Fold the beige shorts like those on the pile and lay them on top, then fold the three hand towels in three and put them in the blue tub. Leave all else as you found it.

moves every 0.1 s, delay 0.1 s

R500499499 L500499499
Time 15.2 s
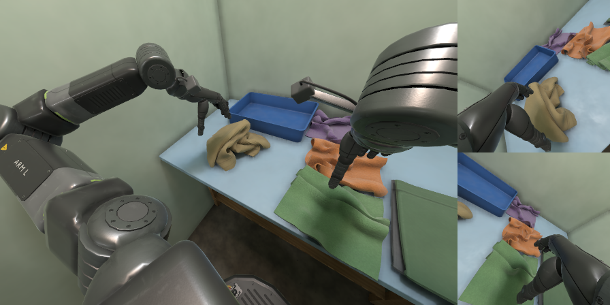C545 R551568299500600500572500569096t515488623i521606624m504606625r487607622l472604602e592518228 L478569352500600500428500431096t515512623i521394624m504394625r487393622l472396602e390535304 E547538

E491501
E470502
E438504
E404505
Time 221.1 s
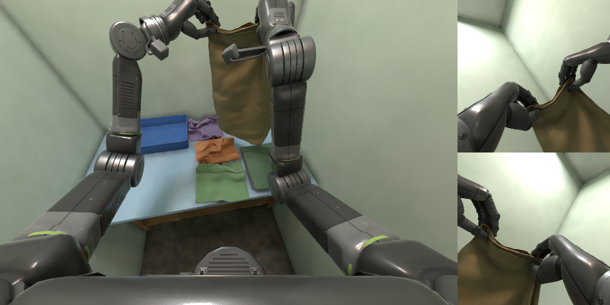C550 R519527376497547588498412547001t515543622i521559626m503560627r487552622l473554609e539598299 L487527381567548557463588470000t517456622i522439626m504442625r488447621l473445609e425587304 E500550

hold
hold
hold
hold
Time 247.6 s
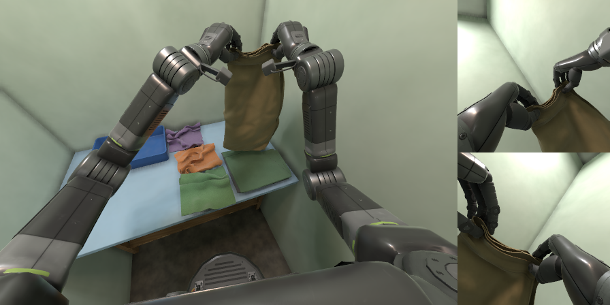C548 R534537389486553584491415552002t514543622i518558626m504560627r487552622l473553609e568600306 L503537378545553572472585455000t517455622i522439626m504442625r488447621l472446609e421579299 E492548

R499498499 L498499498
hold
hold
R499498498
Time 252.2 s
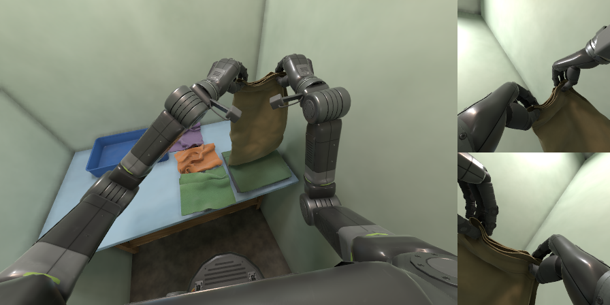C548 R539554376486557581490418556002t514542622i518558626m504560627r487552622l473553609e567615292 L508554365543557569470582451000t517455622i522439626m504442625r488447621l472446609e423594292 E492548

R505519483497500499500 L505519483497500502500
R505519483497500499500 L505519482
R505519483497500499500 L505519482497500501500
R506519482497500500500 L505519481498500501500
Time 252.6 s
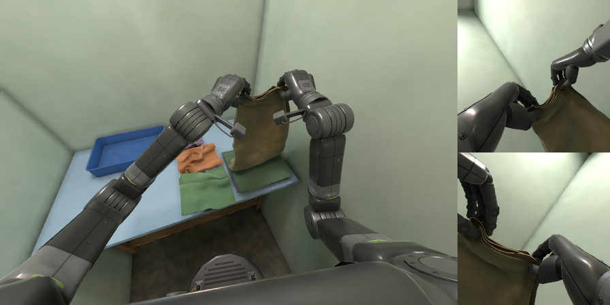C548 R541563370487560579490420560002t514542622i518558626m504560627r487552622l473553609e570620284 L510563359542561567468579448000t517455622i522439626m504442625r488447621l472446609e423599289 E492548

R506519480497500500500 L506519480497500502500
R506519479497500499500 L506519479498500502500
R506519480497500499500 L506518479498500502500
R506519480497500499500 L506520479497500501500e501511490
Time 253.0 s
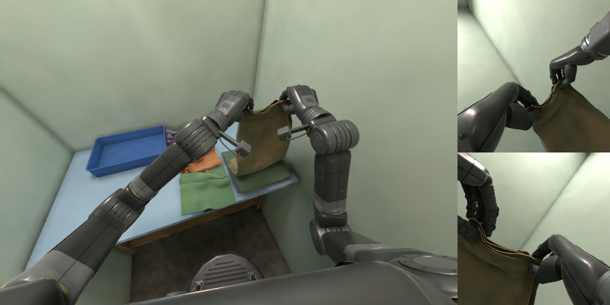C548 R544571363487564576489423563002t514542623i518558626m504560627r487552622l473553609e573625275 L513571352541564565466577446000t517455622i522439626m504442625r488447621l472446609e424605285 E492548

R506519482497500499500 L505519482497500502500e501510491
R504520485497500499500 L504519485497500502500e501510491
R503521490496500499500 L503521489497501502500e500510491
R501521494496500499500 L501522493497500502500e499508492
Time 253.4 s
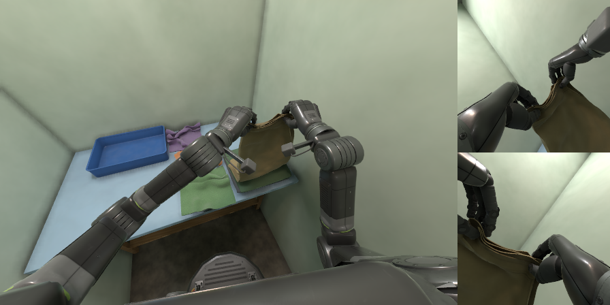C548 R547579356487567573488426566002t514542623i518558626m504559627r487552622l473553609e576628264 L516579345539567563464574443000t517455622i522439626m504442625r488447621l472446609e425610281 E492548

R500522497495500499500 L499523497496500503500
R499524499495500499500 L499523499495500503500
R499525500495500499500 L499524500495500503500
R499525501494500499500 L499525499495500503500
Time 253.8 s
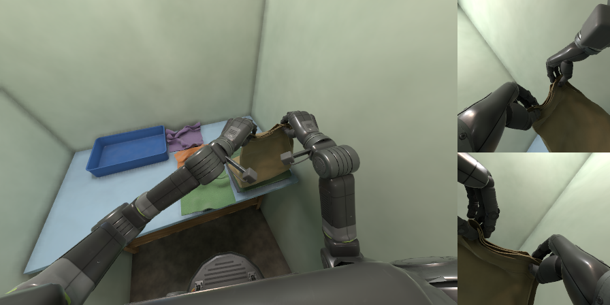C548 R547588354488572569487430570002t514542623i518558626m504559627r487552622l473553609e577630257 L516588343537572559462570439000t517455622i522439626m504442625r488447621l472446609e425612278 E492548

R499523500494500499500 L499523499495500503500i498522491
R499520500495500499500 L499521500495500503500
R499516500496500499500 L499516500497500502500t502474486
R499511500497500499500 L499512500498500502500
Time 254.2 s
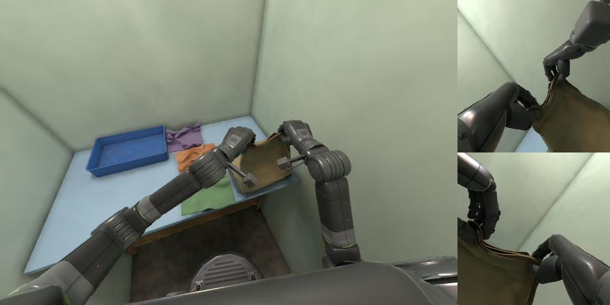C548 R547598354489576563486436575002t514542623i518558626m504559627r487552622l473553609e577631253 L516598343534577554459564435000t517455622i521439626m504442625r488447621l472446609e424614276 E492548

R499505500 L499505499499500501500
R499501499499501500500
hold
hold
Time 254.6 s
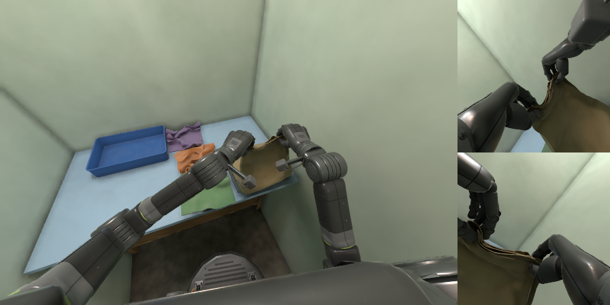C548 R547602354490578561486438577002t514542623i518558626m504559627r487552622l473553609e577631252 L516602343533579552458562433000t517455622i520439626m504442625r488447621l472446609e424615276 E492548

hold
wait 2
R500499501 L498498500
hold
L498499500
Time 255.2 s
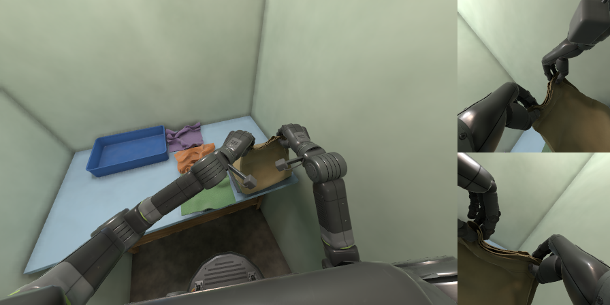C548 R547602354490579561487438577002t514542623i518558626m504559627r487552622l473553609e576631252 L516601343533579552458562433000t517455622i520439626m504442625r488447621l472446609e424615276 E492548

hold
hold
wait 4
R498503501498499499500 L498503501499500500500
R497508503496498499500 L497508503498500501500
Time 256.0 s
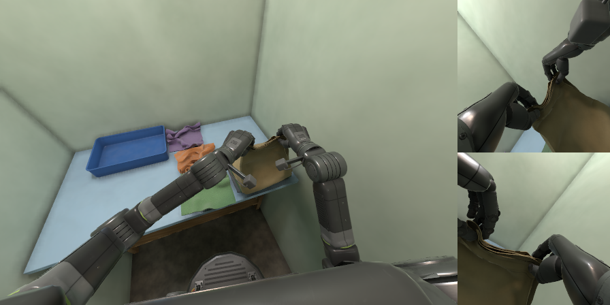C548 R547602355490579561487438577002t514542623i518558626m504559627r487552622l473553609e576631252 L516601343533579552458562433000t517455622i520439626m504442625r488447621l472446609e424614276 E492548

R495514507493498499500 L495515506497500502500
R494518509492497498500 L494519508497500502500
R493521511491497498500 L493521510496500502500e493497500
R494520511491497498500 L493521510496500502500
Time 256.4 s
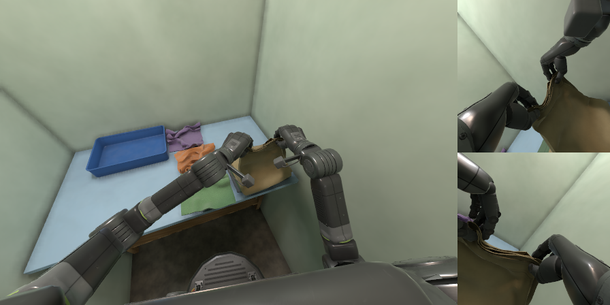C548 R546607357489583554484445582002t514542623i518558626m504559627r487552622l473553609e577630255 L515607346531581550457559431000t517455622i520439626m504442625r488447621l472446609e423615275 E492548

R494520511492498498500 L493520511496500503500
R494519511493498498500 L493520511497500503500
R493519512493498498500 L494519512497500502500
R494518513494499498500 L494519512496500502500
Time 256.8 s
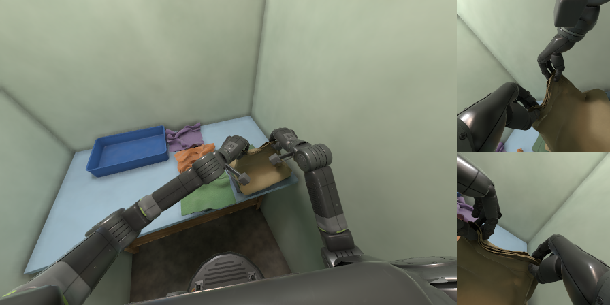C548 R544616361490589544479455587002t514542623i518558626m504559626r487552622l473553609e578629260 L513616350528585545455553428000t517455622i520439626m504442625r488447621l472446609e422614276 E492548

R494517513495500499500 L494518512496500502500
R494517513495500499500 L494517513497500502500
R494516514496500499500 L494517514497500502500
R494516515496500499500 L494516515497500502500
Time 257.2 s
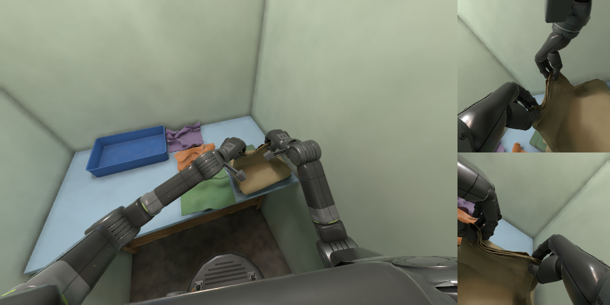C548 R542624366491593537478462590002t514542623i518558626m504559626r487552622l473553609e576628264 L511624355526587541454549426000t517455622i520439626m504442625r488447621l472446609e421613277 E492548

R493516516497500499500 L493517516497500502500
R493516517497500499500 L493516516497500502500
R493516517497500499500 L492515517497500502500
R493514517497500499500 L493514517497500502500
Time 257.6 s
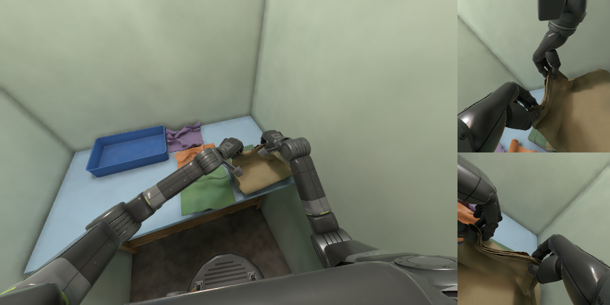C548 R539631373492595532477467592002t514542623i518558626m504559626r487552622l473553609e573627269 L508631361524590537452544424000t517455622i520439626m504442625r488447621l472446609e422610279 E492548

R493514517497500499500 L493515517498500502500
R493513517498500499500 L493514517498500502500
R493514517497500499500 L493514517497500502500
R493514517497500499500 L493513517497500502500
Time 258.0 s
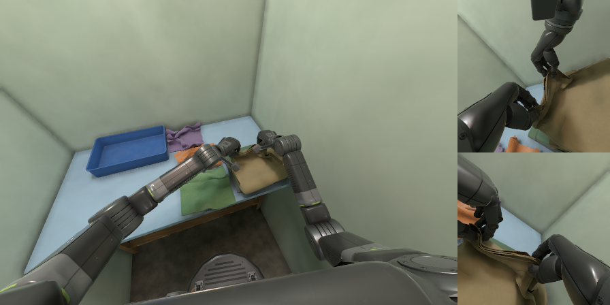C548 R537637380493596527477472593002t514542623i518558626m504559626r487552622l473553609e569625275 L506638368521592534451540422000t517455622i520439626m504442625r488447621l472446609e424608282 E492548

R493513518497500499500 L492513518497500502500
R493513519497500499500 L493513518497500502500e507487513
R493512519497500499500 L493513518497500502500e508486513
R492512518496500499500 L492512518497500502500
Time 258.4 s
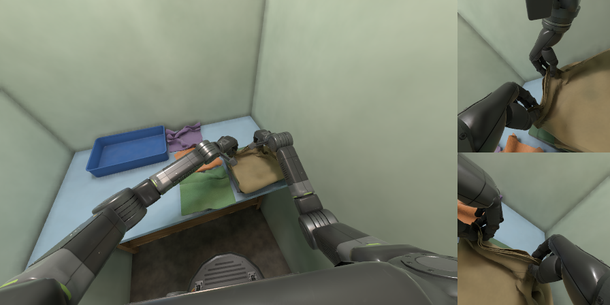C548 R534643387494597523476476594002t514542623i518558626m504559626r487552622l473553609e566623281 L503643376519594529450535421000t517455622i520439626m504442625r488447621l472446609e426603287 E492548

R493510517497500499500e497487520 L492511518497500502500
R494508515498501499500e499487518 L494509515
R496506511498501499500 L495506511499499501500
R496504507 L496504507499499501500
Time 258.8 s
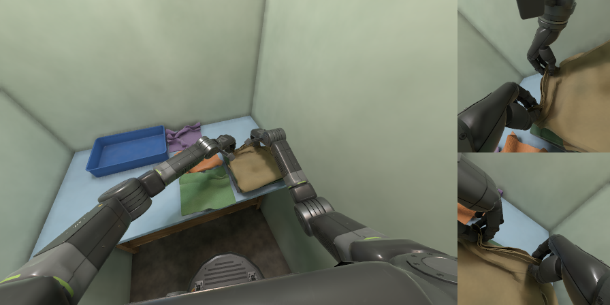C548 R532648394496598518476481595002t514542623i518558626m504559626r487552622l473553609e564618289 L501648383517595525449530420000t517455622i520439626m504442625r488447621l472446609e431598291 E492548

R498501503
L498499501
hold
hold
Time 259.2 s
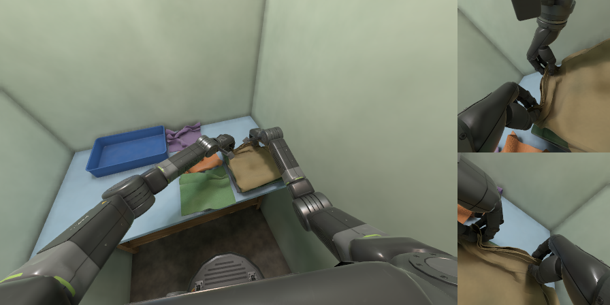C548 R531650396496598517476483596002t514542623i518558626m504559626r487552622l473553609e562617291 L500650385516596525449529419000t517455622i520439626m504442625r488447621l472446609e433597292 E492548

hold
R499499500t505527487i502482493 L499499499t501480491i500518494m501507497
R499499501t503514495i502489496m501493497r500503500l500503500 L499500500t501483493i500516495m500506498
R499499502t501499500i502498499m500498499r500506500l500505500 L498500501t500489495i500513496m500505498r500499500l500498500
R498500502t500494501i501501499m500500499r500507500l499507500 L498499501t498500500i499507498m500502499r500496500l500495500
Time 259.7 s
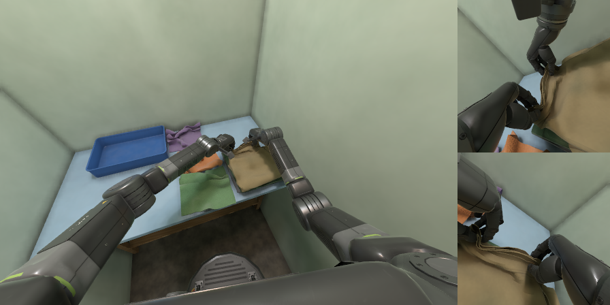C548 R531650397496598517476482596003t515541623i520558626m504559626r487553622l473554609e562616291 L500650385516596525449529419001t518456623i522439626m504442626r488447621l472446609e433597292 E492548

R498500502t500490501i501504500m500503499r500508500l499508500 L498499501t498510502i499500499m500498500r500492500l500492500
R498499502t500493501i500502500m500501499r500503500l500505500 L498499502t497509502i499502499m500499500r500494500l500495500
R498498502t500490500i500506500m500505499r500506500l501507500 L498499502t497513501i500495499m500494500r500492500l500492500
R498499502t500497500i500502500m500502500r500503500l501503500 L498498502t498507500i500499500m500499500r500498500l500498500
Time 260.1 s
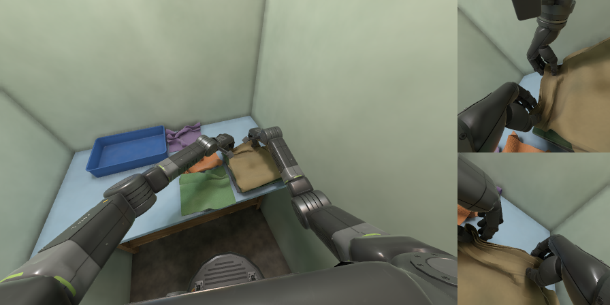C548 R530650398496598517476482596014t515532624i521561626m504561625r487560622l472562609e562616292 L499650386516596524449529419009t516465625i521440626m504441625r488440621l472439609e434596293 E492548

R498499502t500495500i500506500m500506500r500506500l500506500 L498499501t499511499i500493499m500494500r500494500l500494500
R499499502t500499500i500503500m500503500l500503500e503496505 L498499502t499506499i500498500m500498500r500498500l500499500
R498498502t500495500i500506500m500506500r500506500l500507500 L499499502t499510499i500493500m500493500r500493500l500493500
R499498502t500499500i500502500m500502500r500502500l500502500 L499498502t499506500i500497501m500497500r500497500l500496500
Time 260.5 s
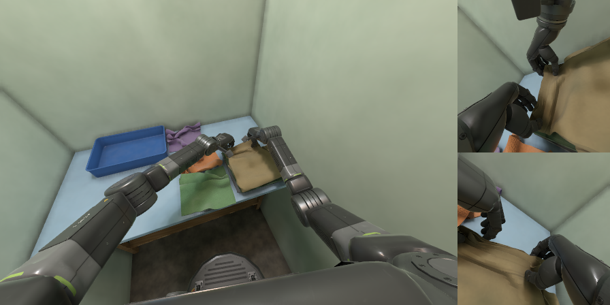C548 R530650399496598517476483596023t515528624i521566625m504566625r487566622l473568609e561615293 L499650388516596525449529419024t514474624i521435625m504436625r488435621l472434609e434596293 E492548

R498498502t500493500i500506500m500507500r500507500l500507500 L499498501t500511499i500492500m500492500r500492500l500491500
R498498502t500498500i500502500m500502500r500502500l500502500 L498498501t500507500i500496500m500496500r500496500l500496500
R497498502t500493500i500507500m500507500r501507499l500507500 L498498502t501510500i500493500m500492500r500492500l500493500
R498498502t500498500i500502500m500501500r501501499l500502500 L498498502t500506500i500496500m500496500r500496500l500496500
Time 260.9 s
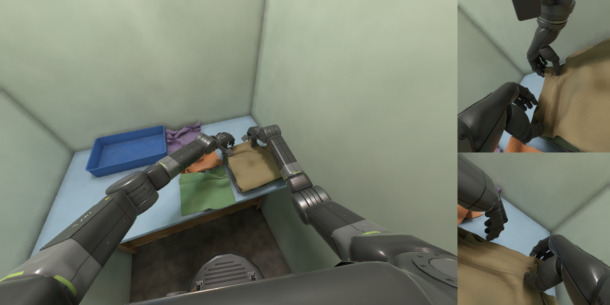C548 R529650400496598517476482596033t515523624i521571625m504571625r487572622l473574609e561613294 L498650389516596525449529419040t514484623i521428625m504429625r488428621l472426609e435595294 E492548

Rt500493500i500506500m500506500r500506500l500506500 Li500494500m500494500r500494500l500494500
R499498501t500498500i500501500m500501500r500502500l500501500 L499498500t500498501
R499496500t500495500i500505500m500505500r500505500l500505500 L499496499i500497500m500496500r500496500l500497500
R499492499t500498500i500502500m500502500r500502500l500502500 L498492499501500500500t500498501i500497500m500497500r500497500l500497500
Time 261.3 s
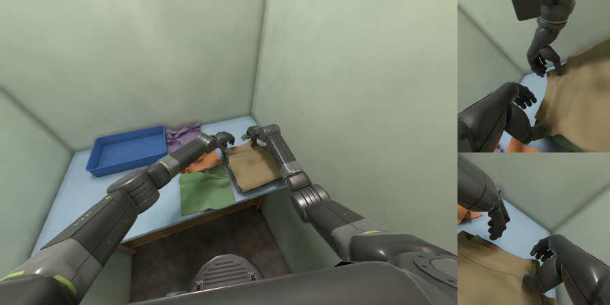C548 R529650401496598517476482596043t515518624i521576626m504576625r488576622l472578609e561613295 L498650390516596524449529419050t515488624i521422625m504423625r488422621l472420609e436594294 E492548

R499485498501500500500t500496500i500504500m500504500r500504500l500504500 L497485497502500500500i500498500
R499478498502500501500t500498500i500502500m500502500r500502500l500501500 L497479496502500499500
R499475497503500501500t500497500i500502500m500502500r500502500l500502500 L497475495502500498500
R499475497503500501500 L497475495502500498500
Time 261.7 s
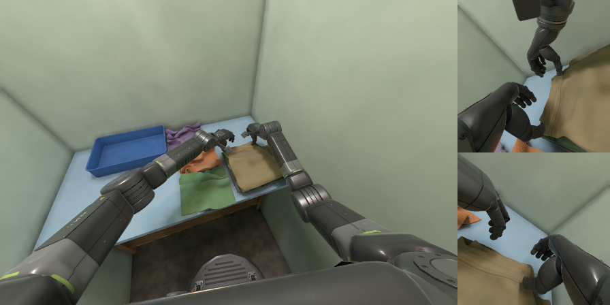C548 R529644401495598519476481595050t515515624i521579626m504579625r488580621l472582610e562613295 L497644389516595527450531419051t515486624i521420625m504420625r488420621l472417609e433594294 E492548

R499479497t500499500 L498479495
R499484498501500500500 L498484496502500499500
R499491499501500500500
hold
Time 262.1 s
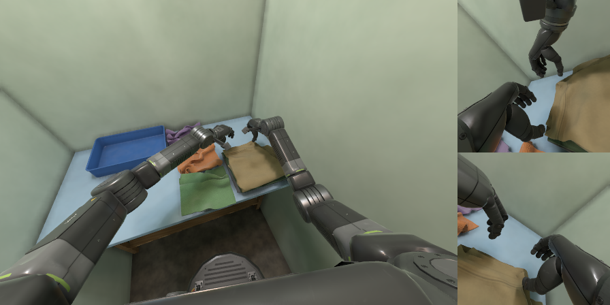C548 R529637401495598521477478595052t515513624i521580626m504580625r488580622l472583610e563613295 L497637388518594529450534420051t515486624i521420625m504420625r488420621l472417609e428594294 E492548

hold
L500498498
hold
hold
hold
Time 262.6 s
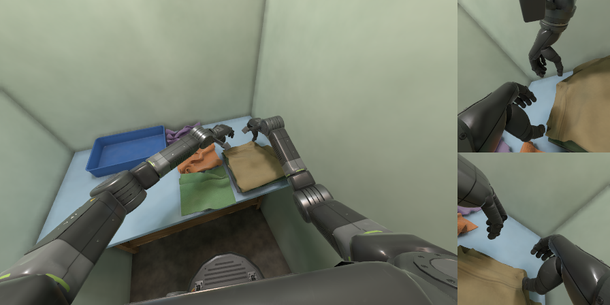C548 R529637401495597522477478595052t515513624i521580626m504580625r488580622l472583610e563613295 L497637388518594529450534420051t515486624i521420625m504420625r488420621l472417609e427594293 E492548

L500499499
hold
hold
L500499498
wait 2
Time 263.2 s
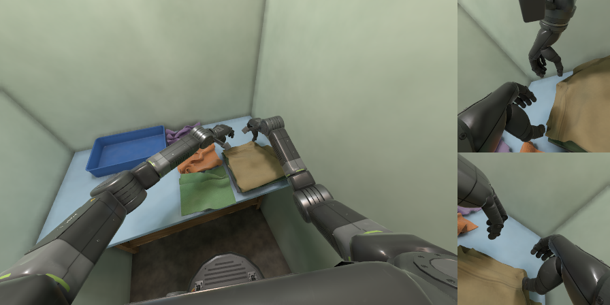C548 R529637401495597522477478595052t515513624i521580626m504580625r488580622l472583610e563613295 L497637388518594529450534420051t515486624i521420625m504420625r488420621l472417609e427594293 E492548

hold
B500503505
B499513519
B498526537
B497535551
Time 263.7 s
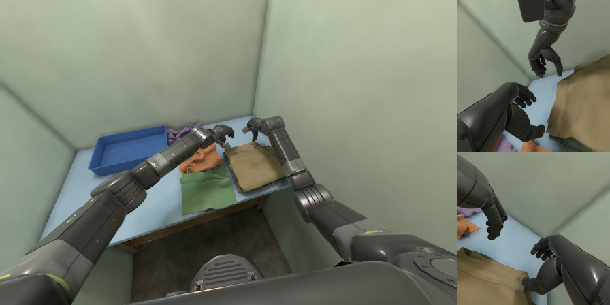C549 R528637401494597522477478595052t515513624i521580626m504580625r488580622l472583610e561612295 L496637388517594529450534420051t515486624i521420625m504420625r488420621l472417609e425594293 E492548

B496539556
B497536551
B498526538
B499512518
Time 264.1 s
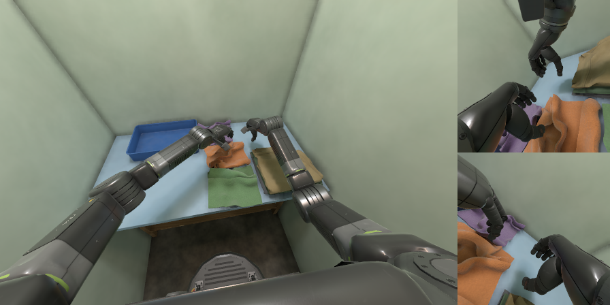C548 R529636400495598522476478595052t515513624i521580626m504580625r488580622l472583610e564613295 L497637388519594529450535420051t515486624i521420625m504420625r488420621l472417609e428594293 E492548

hold
hold
hold
L494499499500500500500
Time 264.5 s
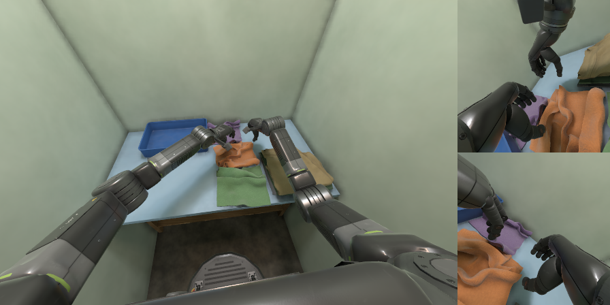C548 R529637401495597522477478595052t515513624i521580626m504580625r488580622l472583610e563613295 L498637388518594529450534421051t515486624i521420625m504420625r488420621l472417609e428594294 E492548

hold
L497498498
hold
hold
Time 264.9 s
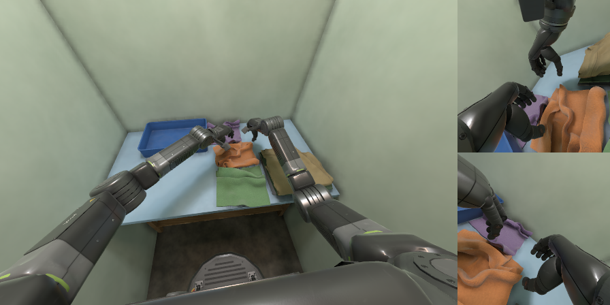C548 R529637401495597522477478595052t515513624i521580626m504580625r488580622l472583610e563613295 L497637388518594529450534420051t515486624i521420625m504420625r488420621l472417609e428594293 E492548

hold
hold
hold
E511505
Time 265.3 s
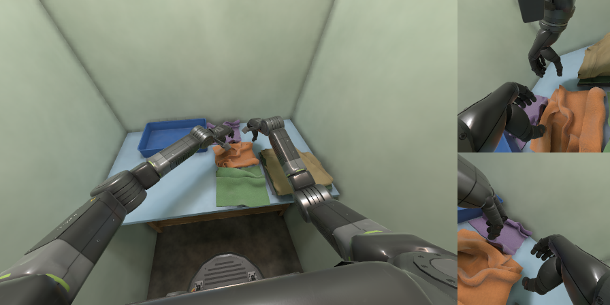C548 R529637401495597522477478595052t515513624i521580626m504580625r488580622l472583610e562613295 L497637388518594529450534420051t515486624i521420625m504420625r488420621l472417609e427594293 E492548

E527513
E536518
E529514
hold
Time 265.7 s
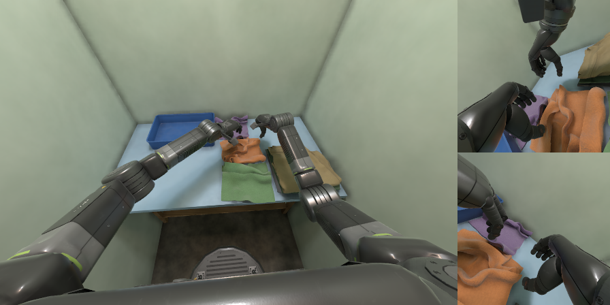C551 R543636398497597522484478596052t515513624i521580626m504580625r488580622l472583610e568612290 L510636388520594527444534425051t515486624i521420625m504420625r488420621l472417609e433593299 E497550

hold
hold
hold
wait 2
R499498489501500500500i500501500m500501500r500501500 L498499490t500501500i500499500m500499500r500499500
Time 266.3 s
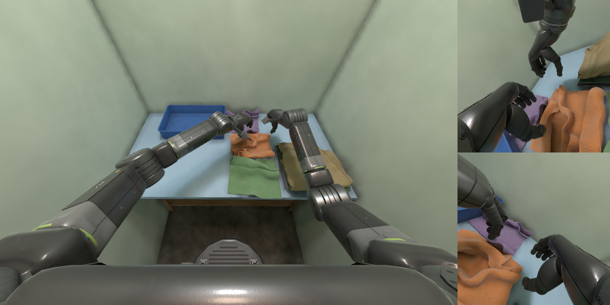C552 R552635396498597522490478597052t515513624i521580626m504580625r488580622l472583610e571611287 L519635387522594526439534428051t515486624i521420625m504420625r488420621l472417609e437592303 E500552

R499499478502499500500t500499500l500501500 L496499481501499499500l500499500
R500500463504499500500 L493500469502498499500
R499499455505499501500i500501500m500501500r500501500l500502500 L491500462502497498500t500501500i500499500m500499500r500499500l500498500
R499500450505499501500t500499500r500501500 L490501458502497498500i500499500r500499500
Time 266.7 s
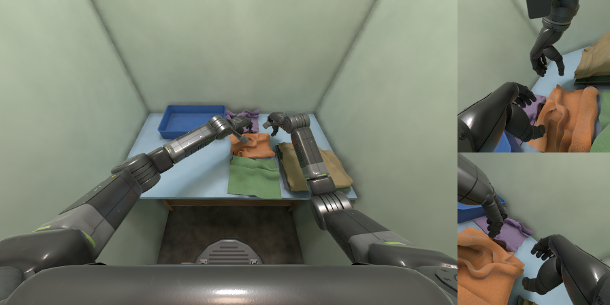C552 R552635388498597525489475596053t515513624i521581625m504581625r488581622l472583610e574616280 L518635381522594528440535428053t514487624i521419625m504419625r488419621l472417609e432597300 E500552

R499500451505498500500t500499500i500502500m500501500r500502500 L490501460502496498500t501502500i500498500m500499500r500498500
R499501453505498500500m500501500r500501500 L491502462502496498500i500499500r500499500
R499502454505498501500t500499500m500501500r500501500 L492502462502497498500i500499500m500499500r500499500
R499502456504499501500 L492503463502497499500
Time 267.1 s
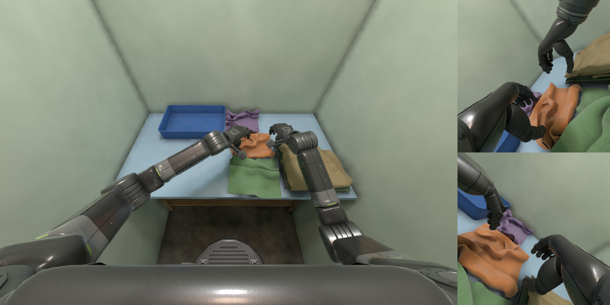C552 R552635370496595532487468594055t515512624i521582626m504582625r488583622l472585610e579624262 L515636366523592532445539426055t515488625i521418625m504418625r487417621l472415609e424607290 E500552

R499502456504499501500t500499500m500501500r500501500l500501500 L492504463502497499500i500499500m500499500r500499500l500499500e486517475
R498502457504498500500 L491505464502497499500
R498503458503498500500 L491505465502497498500
R498503461503499501500 L492505467502496498500
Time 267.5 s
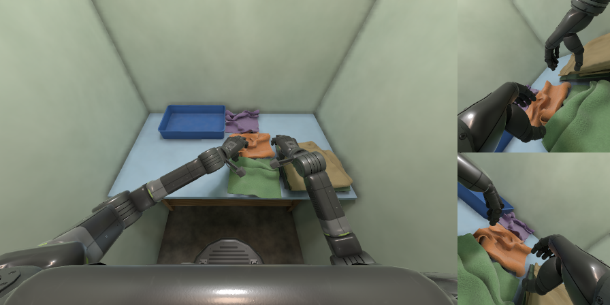C552 R552636353495592538486462591056t515511624i521582625m504583625r487583621l472586610e583628244 L511638352523591535449542425057t515489624i521417625m504418625r487417621l472414609e418615280 E500552

R498504461503499501500t500499500i500501500 L492506468502496499500t500501500m500499500
R499504463503499500500 L492505469502497499500
R498504464503498500500 L492507469502497499500
R498506466 L492509471502496499500
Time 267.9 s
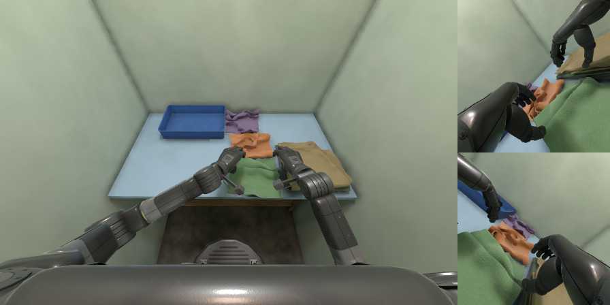C552 R551638338493591542485458589057t515511624i521583625m504583625r487583621l472586610e585628227 L508640340524589539454546424057t515489625i521417625m504417625r487416621l472414609e416621268 E500552

R498510467502498501500 L493512472502496499500
R498518468502499501500 L493517474502496499500e496508467
R498525469502499500500 L493523475502496498500
R498531471502499500500 L493529476502496498500
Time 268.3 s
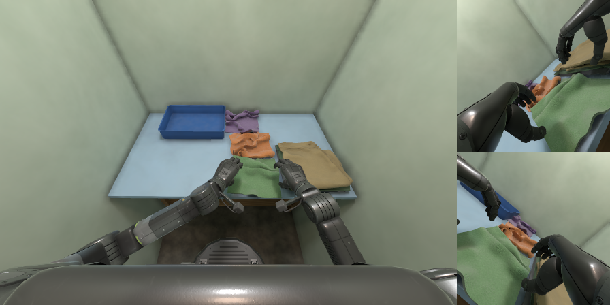C552 R551642325491589545483454587058t515510624i521583625m504583625r487583621l472586610e585624210 L506644329523587543459549423058t515490625i521417625m504417625r487416621l472414609e414625255 E500552

R498535473502498500500 L493533476502497499500
R498535476 L494531479502497499500
R498532480501499500500 L495528483502497499500
R499525486 L496522489501497499500e504503478
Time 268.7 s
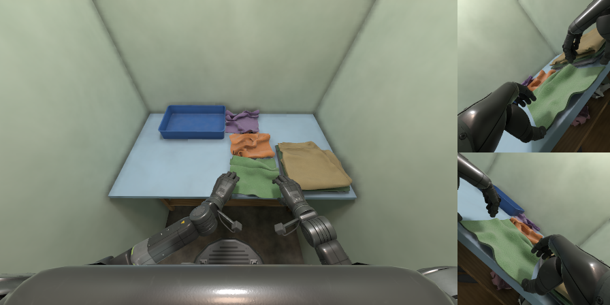C552 R550655314491588547482452586058t515510624i521583625m504583625r487583621l472586610e583619197 L503656319522585547463552423058t515490625i521417625m504417625r487416621l472414609e414628239 E500552

R499518490 L496516493501498500500
R499510496 L498509496
hold
hold
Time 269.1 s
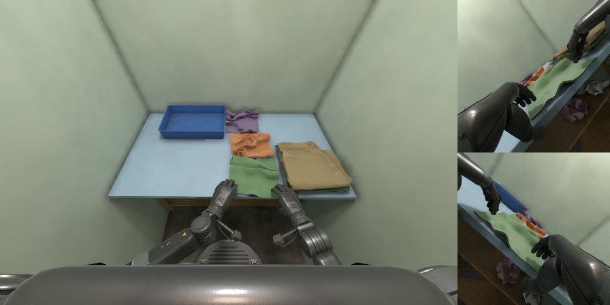C552 R550663310490587548482451585058t515510624i521583625m504583625r487583621l472586610e581618193 L502663316522585549466553423058t515490625i521417625m504417625r487416621l472414609e415629233 E500552

hold
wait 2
R500500502 L499500503
hold
hold
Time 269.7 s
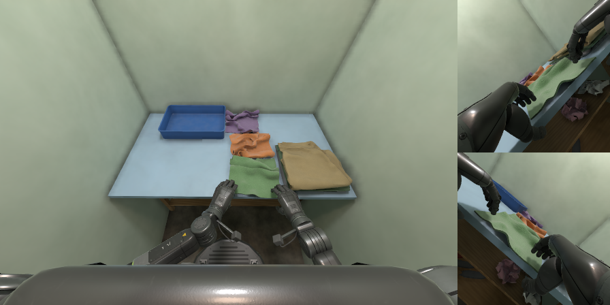C552 R550663310490587548482451585058t515510624i521583625m504583625r487583621l472586610e581618193 L502663316522585549466553423058t515490625i521417625m504417625r487416621l472414609e416629233 E500552

L500500501
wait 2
L500501501
R499503501 L500503501
R499505501 L500504501
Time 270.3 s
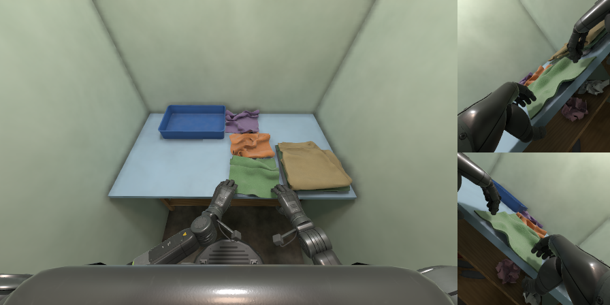C552 R550663310490587548482451585058t515510624i521583625m504583625r487583621l472586610e581618194 L502664316522585549466553423058t515490625i521417625m504417625r487416621l472414609e416629233 E500552

R500506501500499501500 L500505501
R500505501 L500505501
R500505501 L500506501
R499505501 L500505501
